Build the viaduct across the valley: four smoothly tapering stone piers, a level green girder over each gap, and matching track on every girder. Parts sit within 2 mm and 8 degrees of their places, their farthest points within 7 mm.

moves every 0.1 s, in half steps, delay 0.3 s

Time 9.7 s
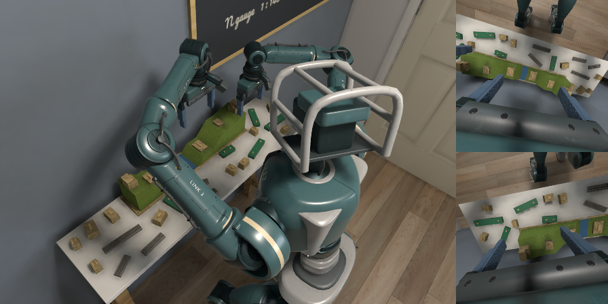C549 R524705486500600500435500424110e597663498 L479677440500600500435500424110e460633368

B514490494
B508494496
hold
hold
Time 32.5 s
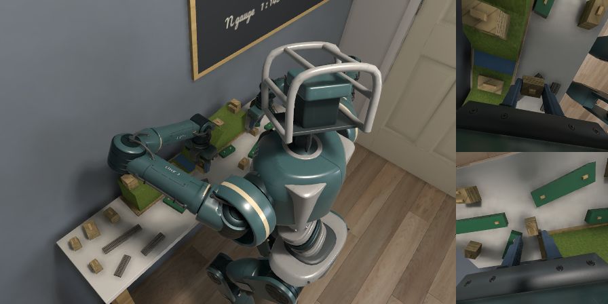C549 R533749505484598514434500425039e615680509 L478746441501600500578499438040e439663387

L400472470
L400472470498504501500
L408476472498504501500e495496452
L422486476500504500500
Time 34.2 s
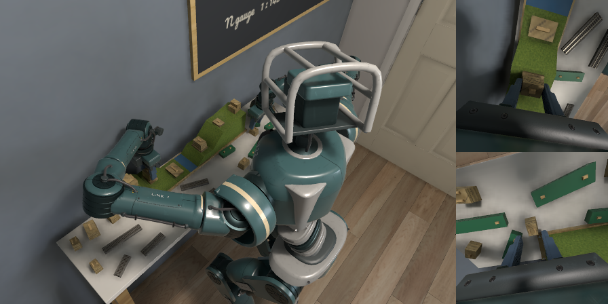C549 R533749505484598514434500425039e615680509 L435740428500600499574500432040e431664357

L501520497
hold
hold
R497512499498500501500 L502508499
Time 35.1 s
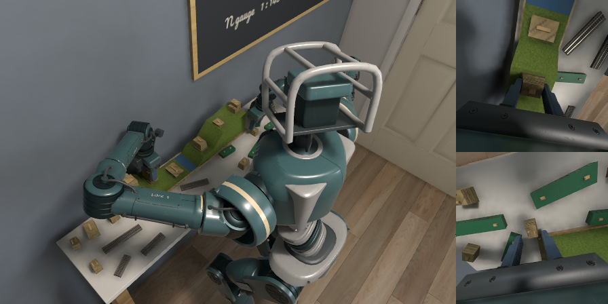C549 R533751505483598513434499425039e614681509 L435742428500600500574500432041e430665357

R501508502 L500488500
L500476500
L498454497500502500500
L492436491500506500528e508468482
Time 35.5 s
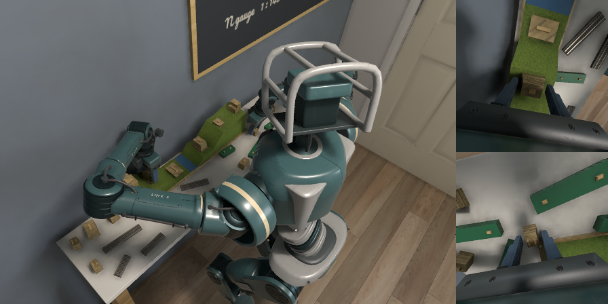C549 R533758505484598513434499425034e613683510 L435741428500600500574500432056e430665356

R499490498 L477426476500508500500e509470467
R499474498 L460430458500508500500
R500450500 L446454441499508498500
R500428500e512478493 L435482431499508498500
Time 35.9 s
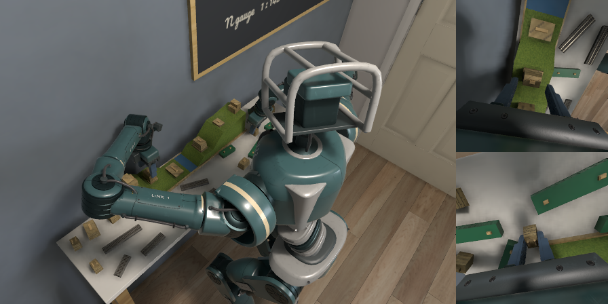C549 R533758505484598513434499425023e613683510 L434730427500600500572500430061e432659352

R495412496e507472496 L431506429500508500500
R488404491500502500500 L430520427500508500500
R474410478 L431530429498508501500
R457426465499502498500 L433536432498508501500
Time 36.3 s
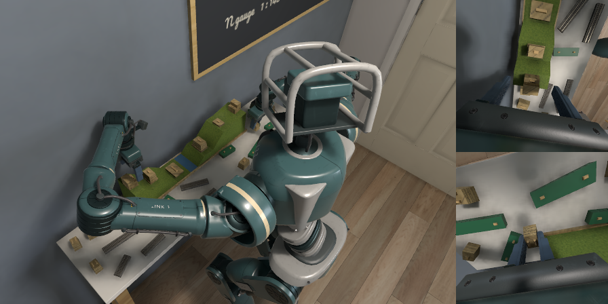C549 R533745504483598513434499425023e615678509 L421722414500600500567500426084e433661338

R432456458 L436542433500508500500
R414482459500502500500e395466521 L437548435500508500500
R403494472 L441558442500508500500e506518478
R399496489 L450566448500508500500
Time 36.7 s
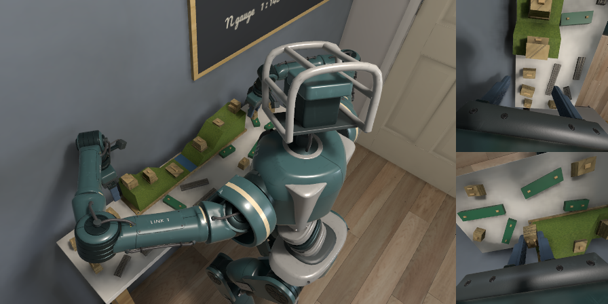C549 R528729500484598513433499425023e609674511 L408727400500600500563499422084e434666330

R407500495498502501500 L461568460499508503500
R421502499 L475566473499506503500
R448508502 L488548486500504500500
R473514502501500502500 L495530496
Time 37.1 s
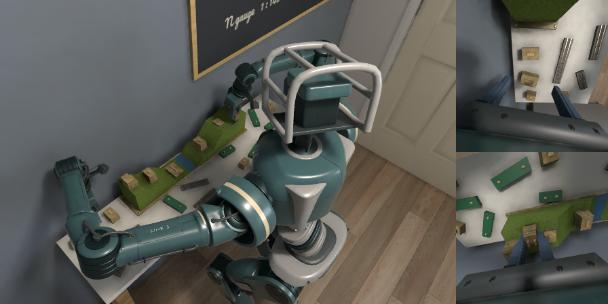C549 R505726494485598513433499426023e580668514 L394742386501600500557499418084e435672325

R489510502 L501514502
hold
hold
hold
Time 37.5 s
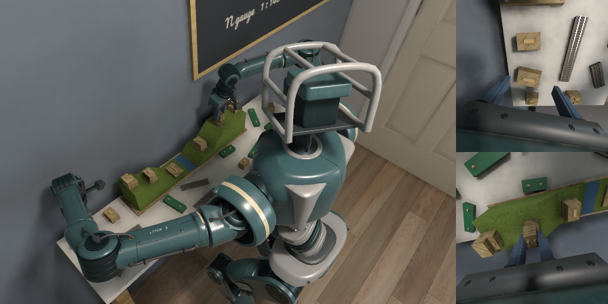C549 R495727493484598513432499427023e573668514 L392751383501600500555499417084e434675325

R501506502
R502514499
R502516499
R500514500
R500514500
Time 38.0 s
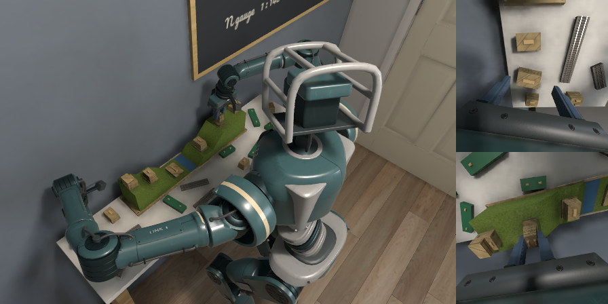C549 R495728494484598513432499427023e573669514 L392752383500600500555499417084e434675325

R500514500
R501514502
R501516502
hold
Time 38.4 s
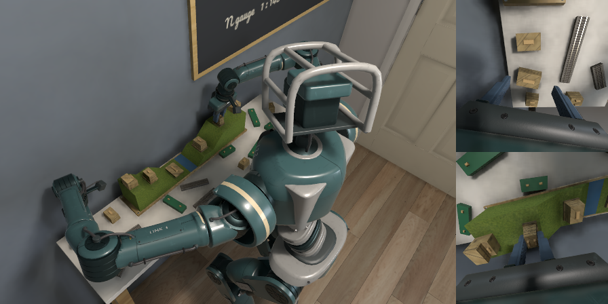C549 R495732494484598513432498427023e573671514 L392751383500600500555499417084e434675325

hold
R501508502 L498512501
R501502502500502500516 L498522501
L498532501500498500500
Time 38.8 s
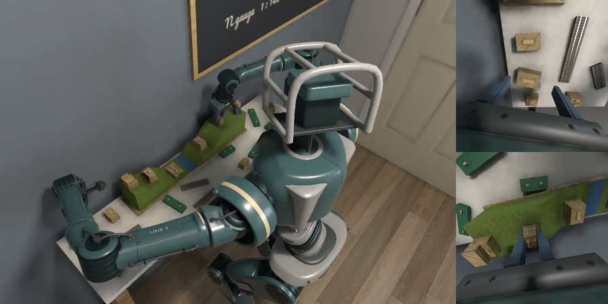C549 R495732494484598513432498427023e573671514 L392751383500600500555500417084e434675325

L498536501
L499530498
R500496500 L500518500500500500460
R500486500 L500510500501500502460
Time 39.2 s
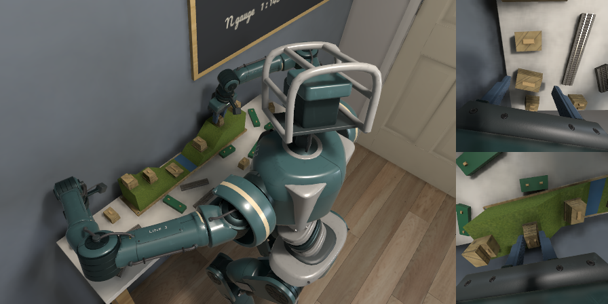C549 R495732494484598513432499427033e573671514 L392756383500600500556499417084e434676326

R502474499 L500502500501500502460
R507452500499506498500 L502500499500500500460
R519436505498512497504e517468497 L500498500499500498460
R548442512495516496500e543470498 L500488500500500500490
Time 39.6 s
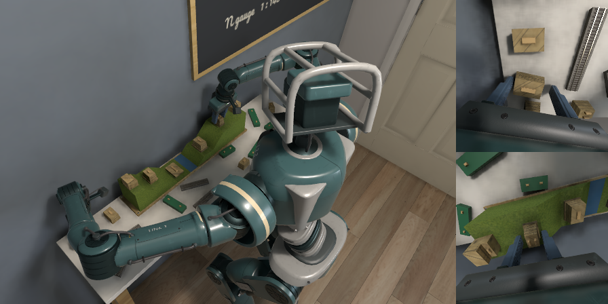C549 R495731494484598513431498427039e573670514 L392761383500600500556500417069e433677327

R577460518495516496500 L501472502500500500490
R595490524495518496500 L504444502500498500490
R598516527495520496500 L506420506500496500500e506474490
R595532529495518496500 L512406514500496500500e507468492
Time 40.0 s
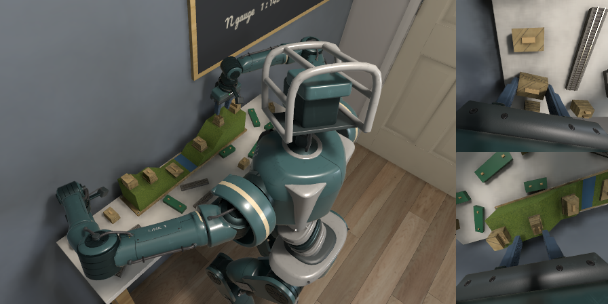C549 R500719495487598513426499433043e578665514 L392760383500600500556500417053e434677327

R592538532495518496500 L522400522500494500500
R587542540495518496500 L533404534500494500500
R581544548495518496500 L543414547499494498500
R573544559494520497500 L554428559497494499500
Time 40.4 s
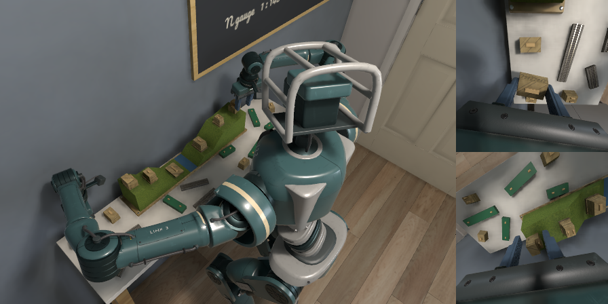C549 R524722502491599510416498445043e604671512 L394741385500600500558500419053e435671324

R567544568494520497500 L562444568
R555544577495518496500 L570460573500496500500e493468541
R545542583496518498500 L572474577502494499500e493468548
R540542586495518499500 L574486580502494499500e492474555
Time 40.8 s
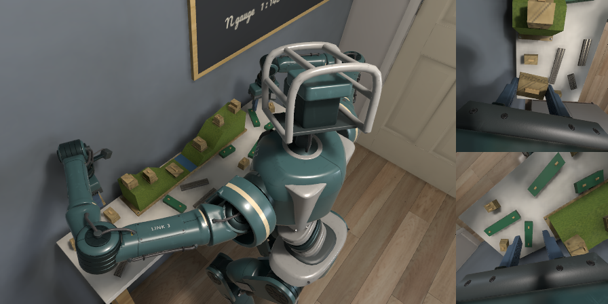C549 R539730511494600508410498456043e617676508 L402725395500600499562499421053e435666327

R537542585495518499500 L575494579500494500500e493478564
R530540577496516498500 L575502579500494500500e496478569
R525536564496514498500 L574508580502494499500
R515528542499510498500 L573518578502494499500
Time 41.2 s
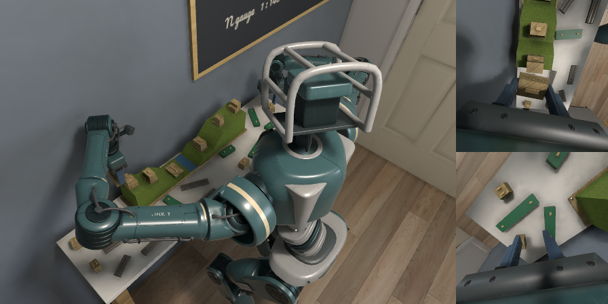C549 R549740529497600503405498469043e623679505 L418718411500600500565500424053e433660338

R507522521500506500500 L572528577
R501512506 L570540573502496499500
L565554569500494500500e507510581
L553570557500494500500e509518576
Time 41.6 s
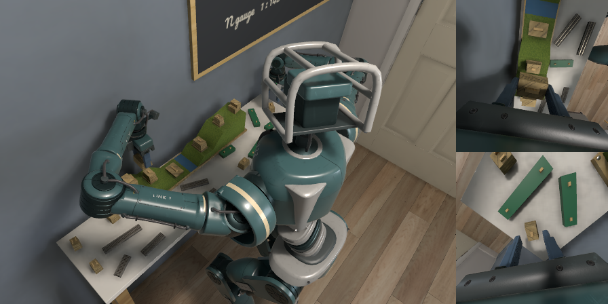C549 R555748544498600500402498480043e620680507 L437721431500600499569500427053e433656359

R500500500 L543584547502494499500e507530565
L528588532502494499500
L514582517
L507560508501498502500
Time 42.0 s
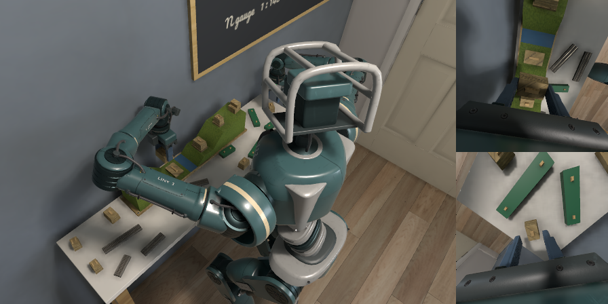C549 R555749544498600501402498481043e620680507 L450734445500600499571499430053e435660376

L503536501
L500516500
hold
hold
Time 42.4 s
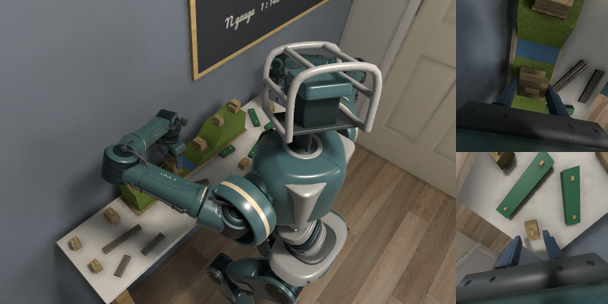C549 R555749544498600501402498481043e620680507 L454750448499600500573500432053e435667381

hold
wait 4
L499506498
L499514498
L500516500
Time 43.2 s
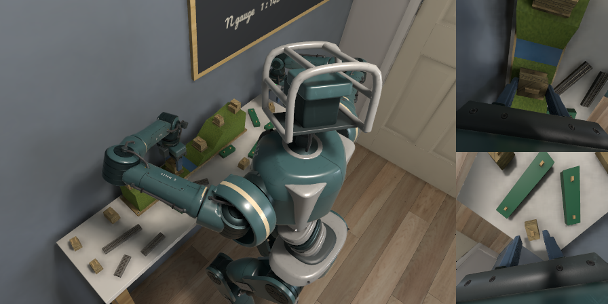C549 R555749544498600501402498481043e620680507 L454751448499600500573500432053e435667381

L500514500502498499500
L500514500
L500516500500500500500
L499516498
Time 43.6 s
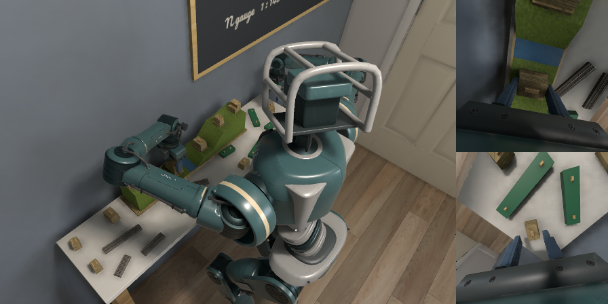C549 R555749544498600501402498481043e620680507 L453754448500600500574500432053e435669381

L501518497
L501516497
hold
hold
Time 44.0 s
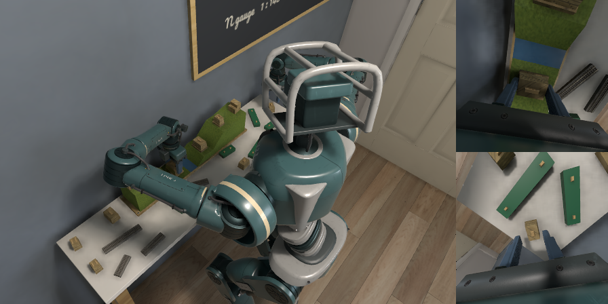C549 R555749544498600501402498481043e620680507 L454755448500600500574500432053e435670382

R498510501 L499508498
R498522501 L499502498500500500517
R498534501 L499500498
R500538500500502500500
R500530500
R500518500500500500460 L501496502
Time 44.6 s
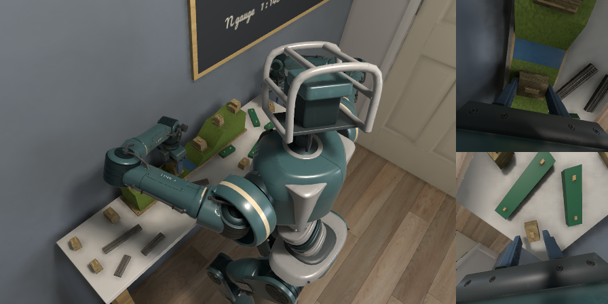C549 R555752544498600500402498481043e620681507 L454755448500600500574500432054e435670382

R500510500500500500460 L500488500
R500504500500500500460 L499474498500502500500
R500500500500500500466 L494456490500512500500
R500498500 L487444477500524500476
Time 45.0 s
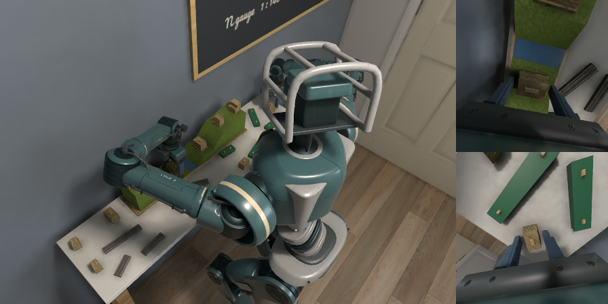C549 R555758544498600500402498482043e618682508 L453755448500600500574500432070e435670382

R500488500 L476440458500532500500e492468449
R499474498500498500500 L467444443499536498500e490470430
R497452495500494500500e507486496 L462452434499536498500e496486456
R493432488500492500500 L457458430498536501500
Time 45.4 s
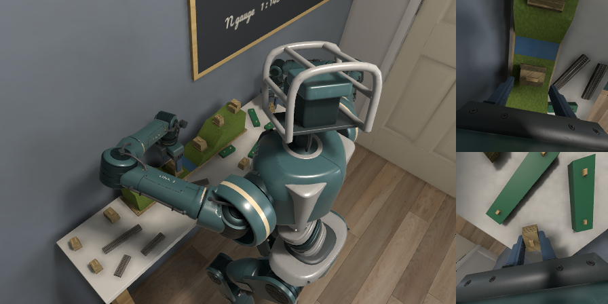C549 R555758544498600500402498482027e618682508 L451744445500600500565500424063e433664374

R486422471500488500500 L455458429500538500500
R477420451500486500500 L451460431500538500500
R466432437500486500500 L448460438500538500500
R462448425499486498500 L445462440500536500500
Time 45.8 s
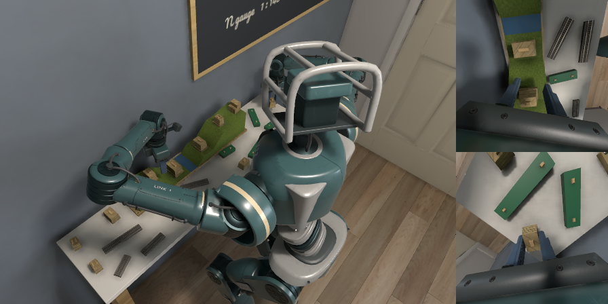C549 R554749543498600500402498478027e620680507 L444735432500600500544500410046e432661360

R457462416499486498500 L439462443500536500500
R454472411500486500500 L435462447498538501500e511498450
R450478413498486501500e469482513 L433462451498538501500
R447482415498486501500e453478518 L430470455498538501500
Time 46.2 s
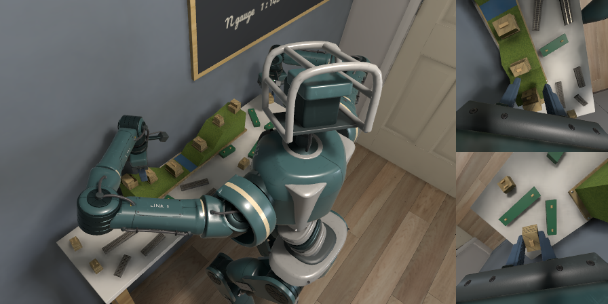C549 R548734529498600501405499468027e620678506 L432726418500600501517500402046e432661343

R439482418498488501500e436476521 L431498456500536500500
R433484423499486498500 L435528459500536500500
R428484431500486500500 L448558470498538501500
R424484435498486501500 L466578480498538501500
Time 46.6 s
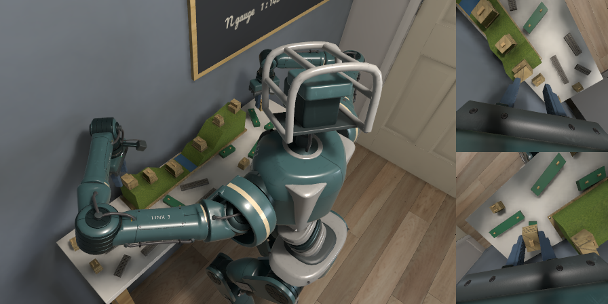C549 R536728508499600501410499457027e609673511 L416718406500600500485500401046e434663332

R418482441498486501500 L479588487500538500500
R412482447498486501500e399470500 L486588492500536500500
R409484453500486500500e397472493 L494582497501534502500
R407484459500486500500 L497572499501530502500
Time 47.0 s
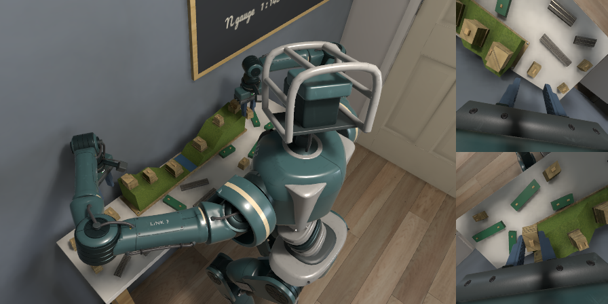C549 R522725494499600500414499448027e595669514 L406729400501600499461500408046e433667330

R406490461499486503500 L499552498500520500500
R406500461499486503500 L499530498500512500500
R409516462501486502500 L500512500
R417534467500488500500
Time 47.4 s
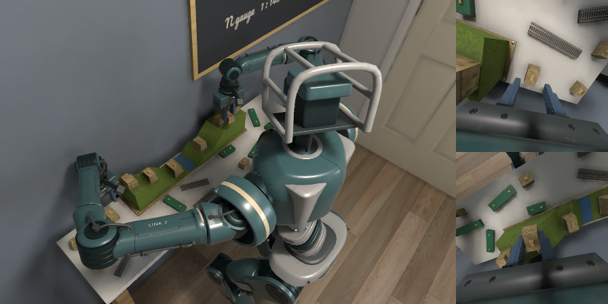C549 R502721484500600500420500439027e571664513 L404747398500600500439500421046e432673331

R439552478500488500500e437520474 L500500500
R463562487501488502500
R481550495
R493532500501496502500
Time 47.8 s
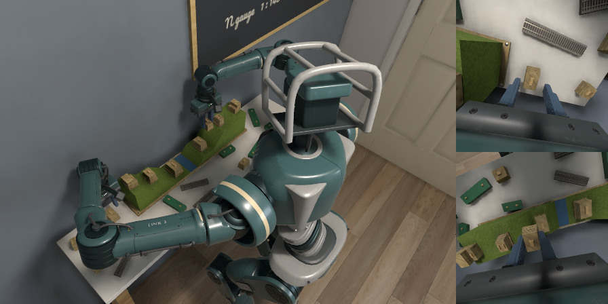C549 R482724475500600499427499432027e551666507 L404751398500600500435500424046e432675332

R500514500
hold
hold
hold
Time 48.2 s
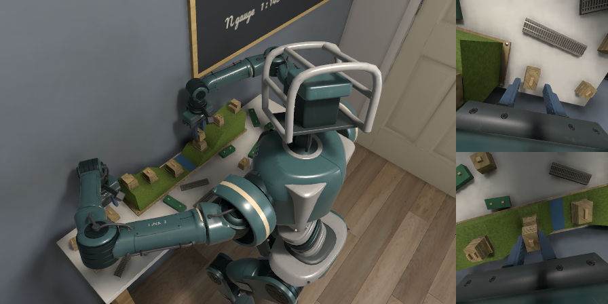C549 R476735473499600500431499427027e545671504 L404751398500600500435500424046e432675332

R500508500
R500516500499500498500
R500518500
R500514500
R502514499
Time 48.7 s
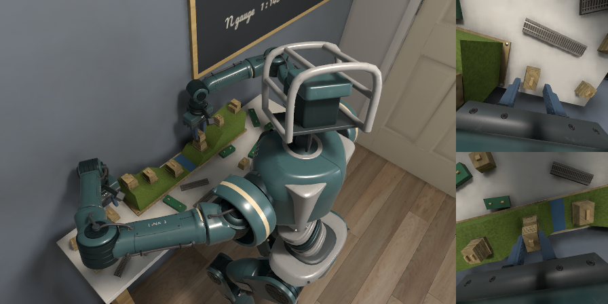C549 R477736473499600500432499427027e545671505 L404751398500600500435500424046e432675332

R502514499
R501516502
R501520502500500500500
hold
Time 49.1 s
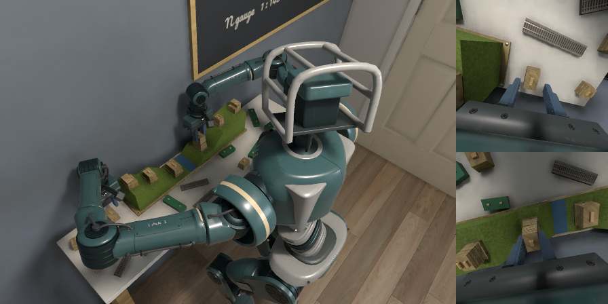C549 R477739473500600499432499427027e545673504 L404751398500600500435500424046e432675332

hold
R501508502 L499512503
R499502503500500500516 L499524503
R499500503 L501534502e498502508
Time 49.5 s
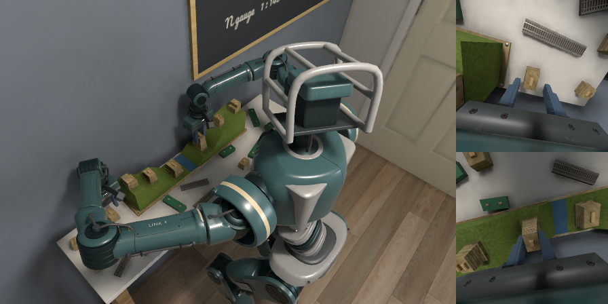C549 R477739473499600500432499427027e545674505 L404751398500600500435500424046e432675332

L501538502
L498530501
R500496500 L499520498500500500460
R500488500 L500508500500500500460
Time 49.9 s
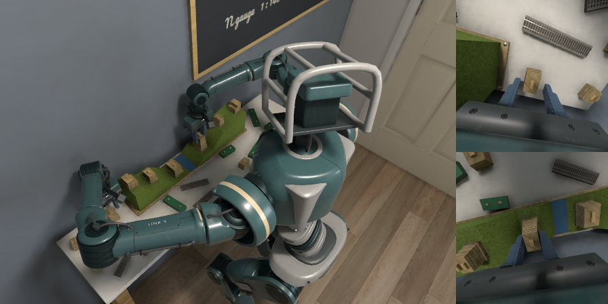C549 R477740473499600500432499427040e545674505 L404757398500600500435500424046e431676334

R502474499500498500500 L500502500500500500460
R510450501500488500500e514470504 L500500500500500500464
R521434504500476500496e526462508 L500498500
R547438510500468500500 L500490500
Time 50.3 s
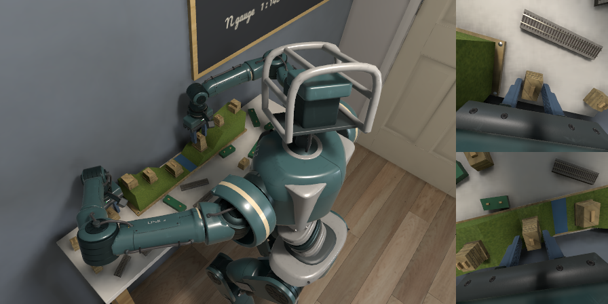C549 R477738473499600500432499427043e545673505 L404761398500600499435500424036e431677335

R576456516499464498500 L500476500
R593480521500462500500 L503452501
R598502522500462500500 L504432502
R598516522499462498500 L506414506
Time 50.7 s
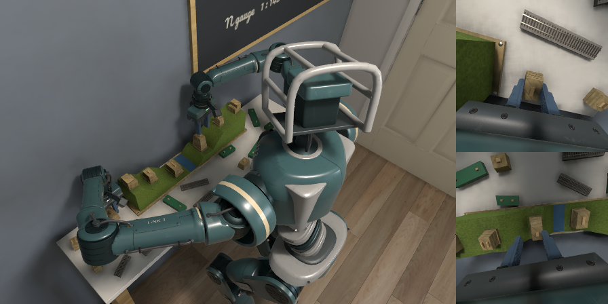C549 R482726474499600500444499417039e551667507 L404760398501600499435500424031e431677334

R596524523499462498500e596514519 L509404511500502500500
R596528523499462498500 L516402516
R596528526500462500500 L525406523
R594530531500464500500 L534416536
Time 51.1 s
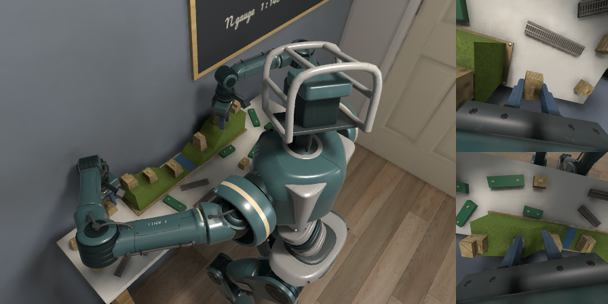C549 R503725479498600500470499404039e571668513 L405746399500600500435500424031e432673332

R592530535501464497500 L546428548500502500500e500460532
R591530538501462497500 L556450558
R589530539500462500500 L566474566
R587530543500462500500 L570498570
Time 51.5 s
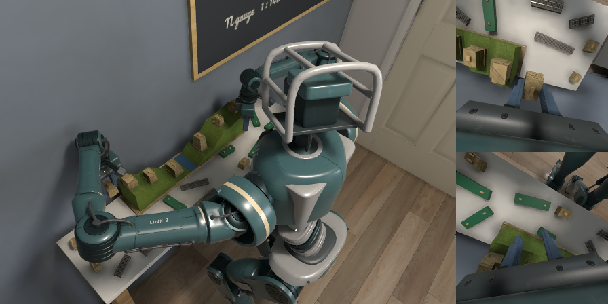C549 R524731485498600500499500400039e595673514 L410725405500600500434500424031e433666333

R587532547499462498500 L569514571
R585532548502462499500 L568526570500502500500
R583530549502462499500 L567532568e500494572
R576530544500466500500 L567536568e503496574
